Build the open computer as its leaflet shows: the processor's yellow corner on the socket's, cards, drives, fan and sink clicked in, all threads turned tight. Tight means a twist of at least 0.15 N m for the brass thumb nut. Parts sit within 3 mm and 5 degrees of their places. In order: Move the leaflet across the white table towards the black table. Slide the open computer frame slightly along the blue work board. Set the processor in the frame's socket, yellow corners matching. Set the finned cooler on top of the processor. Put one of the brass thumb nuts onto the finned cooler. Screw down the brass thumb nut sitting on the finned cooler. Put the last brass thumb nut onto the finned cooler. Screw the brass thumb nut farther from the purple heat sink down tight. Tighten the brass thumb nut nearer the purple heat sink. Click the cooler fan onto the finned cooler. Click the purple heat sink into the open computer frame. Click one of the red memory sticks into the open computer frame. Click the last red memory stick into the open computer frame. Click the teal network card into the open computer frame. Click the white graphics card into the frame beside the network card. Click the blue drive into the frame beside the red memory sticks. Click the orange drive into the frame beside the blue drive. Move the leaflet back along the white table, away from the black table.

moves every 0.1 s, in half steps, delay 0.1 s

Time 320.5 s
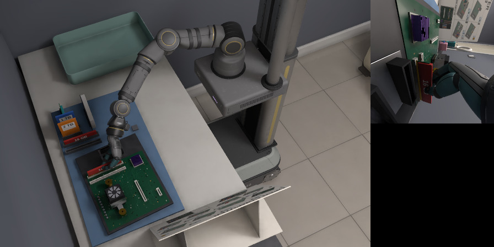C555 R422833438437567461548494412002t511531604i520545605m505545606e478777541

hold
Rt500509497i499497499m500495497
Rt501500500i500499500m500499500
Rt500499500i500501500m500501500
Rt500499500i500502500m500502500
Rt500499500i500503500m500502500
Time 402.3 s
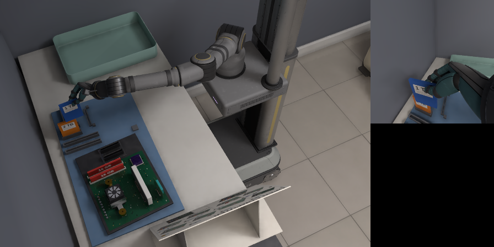C555 R398792479434568470459500591002t512531604i521545605m505546605e512770500

R624550411
R621552414500496500500
R610552419500496500500
R592552433500496500500
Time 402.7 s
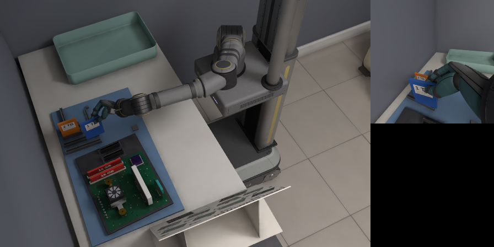C555 R418800465434568468456500590002t512531604i521545605m505546605e530773493

R572550447500496500500
R548544466
R528536482
R511524493
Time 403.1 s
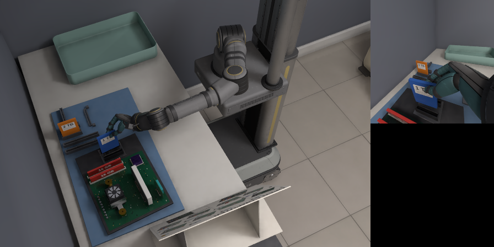C555 R430809456435568467454500589002t512531604i521545605m505546605e541778491

hold
hold
hold
hold
hold
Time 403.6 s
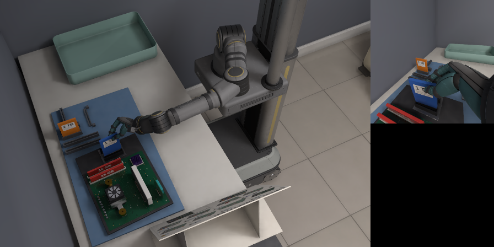C555 R431810456435568467454500589002t512531604i521545605m505546605e541779491

R499498502
hold
Ri497490496
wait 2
R498502499498504499500
R498504499498508499500
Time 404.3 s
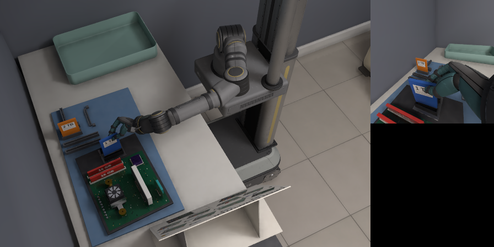C555 R431810456435568467454500589002t512531604i521545605m505546605e541779491

R498510499498508499500
R498514499
R500522500
R500528500
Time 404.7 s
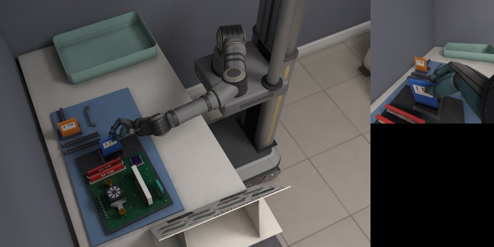C555 R430813455434568469458501591002t512531604i521545605m505546605e539780490

R499532502
R499530502
hold
R499510502
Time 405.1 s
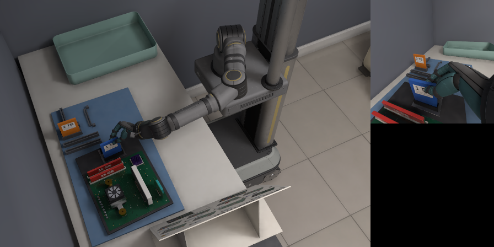C555 R430817455434568469458501591002t512531604i521545605m505546605e539782490

hold
hold
Rt504528486i495484492m500487493
R497502501t507540472i493477486m499480487
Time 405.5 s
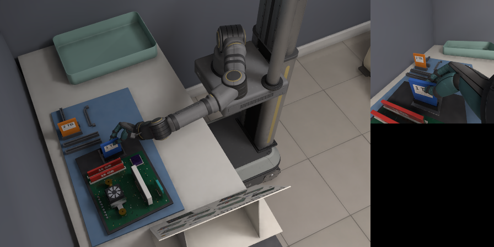C555 R431818455434568468458501591002t512531604i521545605m504546605e540783490

R496508501t509544466i493475484m500478484
R494514498m501478484
R494520498i493475484m499478485
R494524498t508543467m498479485
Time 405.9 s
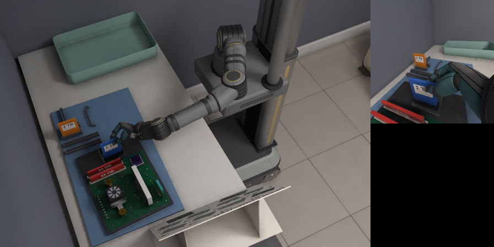C555 R430818455433568468458501591000t513532604i520545605m505545604e539783490

R492528497
R490530498i493476486
hold
hold
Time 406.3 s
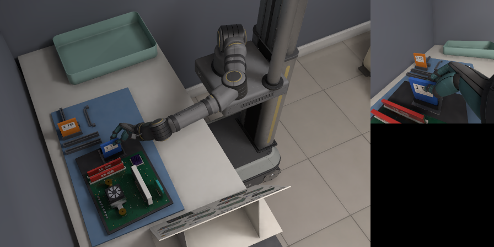C555 R431819455433567468457500590000t514532604i521545605m506545604e539784490

hold
hold
R488528498
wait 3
R493514502
R497502503
R497496503
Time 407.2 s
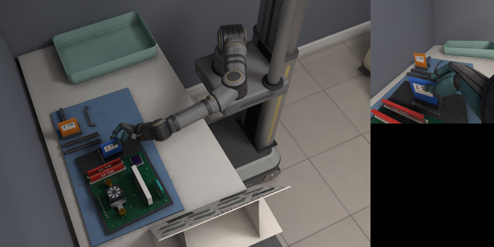C555 R431819455433567468457500590000t514533604i521545605m506545604e539784490

R497494503
hold
R497496503
hold
hold
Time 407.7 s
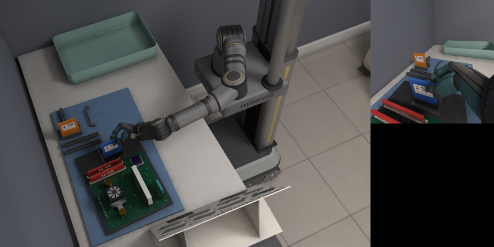C555 R431818455434568469458501591000t513532604i521545605m505545604e540783490

Rt507539473i494479488m498481488
Rt506534480i495482491m498484491
Rt504528486i496485493m499487493
Rt504525488i497487494m499488494
Rt504522490i498488495m499490495e502506501
R499496504t504521491i499489495
Rt504520492i497490496m500491496
Rt504519492i498491496m501492496
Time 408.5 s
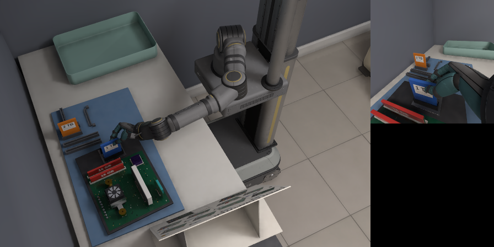C555 R430818455434568469458501591002t512531604i520545605m504545605e540783490

hold
Rt504518493i498492497
hold
Rm500493496
hold
Rt504518493
Rt502509497i499496498m499496498
Rt499500500i500499500m499500500
Rt500499500i500501500m500501500
Rt501499500i500502500m500502500
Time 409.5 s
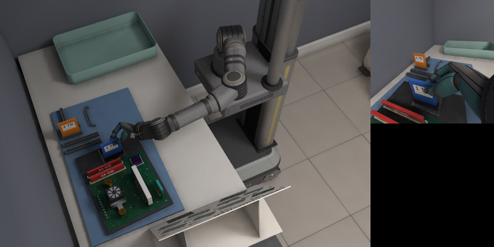C555 R430818455434568469458501591004t512529605i520545606m505546605e540783490

Rt501499500i500503500m500502500
R500500500t501498500i500503500m500503500
Rt501493499i500509500m500508500
Rt501495499
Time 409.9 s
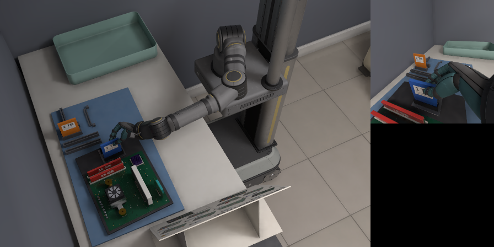C555 R430817456434568469458501591008t512527605i520548606m505548605e540783490

Rt500497500
hold
hold
hold
R499484502
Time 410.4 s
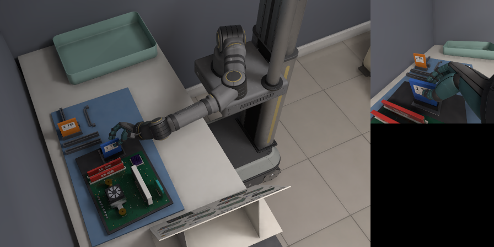C555 R430818455434568469458501591021t512522605i520556606m505555605e540783490

R499458502
R481438517499502502500
R449434541498502506500
R411450570495502509500
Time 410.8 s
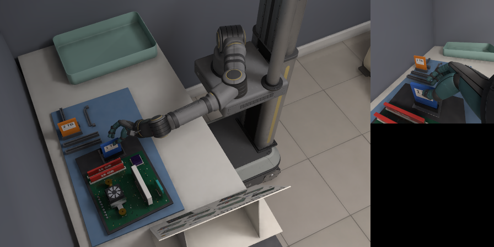C555 R429811456433568469458501591021t512522605i520556606m505555605e538780491

R379472592495502513500
R367494603495504515500
R361506607495504515500
R371514598495504513500
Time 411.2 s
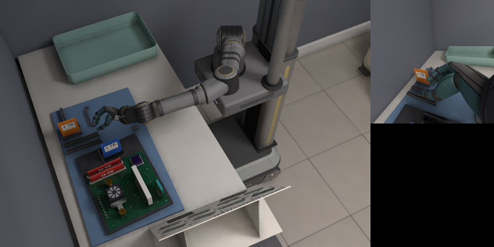C555 R411807470429562468459500591021t512522605i520556606m505555605e527779492

R387520582496502511500
R412526560497502509500
R438528535
R463524519
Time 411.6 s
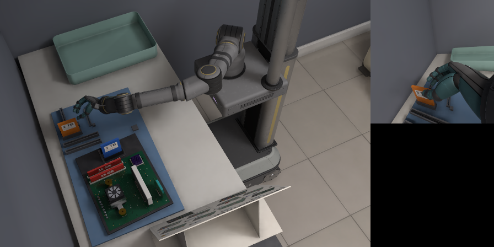C555 R393810482424557468461500592021t512523605i520556606m505555605e514782496

hold
R492506504
hold
hold
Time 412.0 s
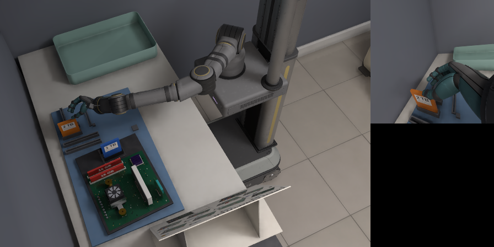C555 R390812484424556468461500592021t512523605i520556606m505555605e512784497

hold
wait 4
R492516497
R483532494499500502500
R477546492
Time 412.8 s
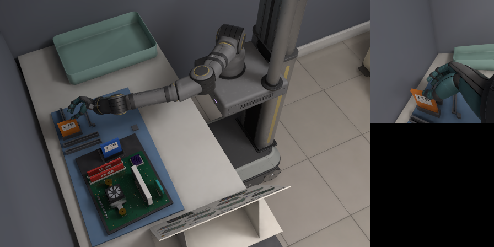C555 R389814483424556468461500592021t512523605i520556606m505555605e511785498

R475548493
R481540493
R485530495
hold
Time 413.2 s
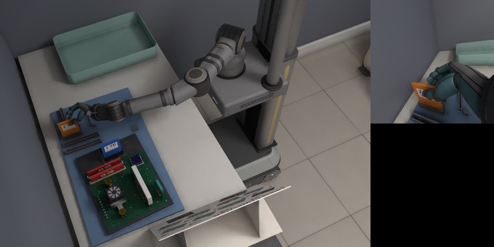C555 R385821481423556468461500592021t512523605i520556606m505555605e506790500

R496506501
hold
hold
Rt500507500i500494500m500496501
hold
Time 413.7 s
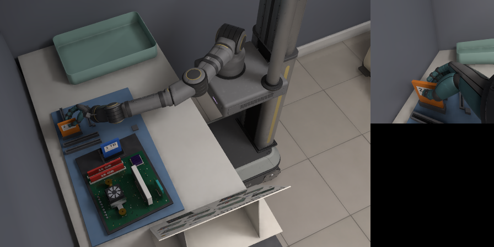C555 R385822481423556468461500592020t512523605i520556606m505555605e505791501

Rt500507500i500494500m500495500
Rt500506499i500494499m500494499
Rt500506500i500494500m500494500
Rt500505500i500494500m500495500
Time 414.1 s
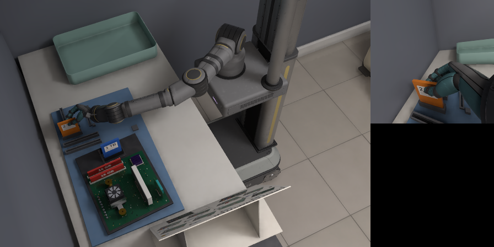C555 R385822481423556468461500592005t513531605i520548606m505549605e505791501

Rt500502499i499498499m500499499
Rt501508497i498496498m500497498
Rt502515494i498494497m500495497
R499500502t502518493i498492497m500493497
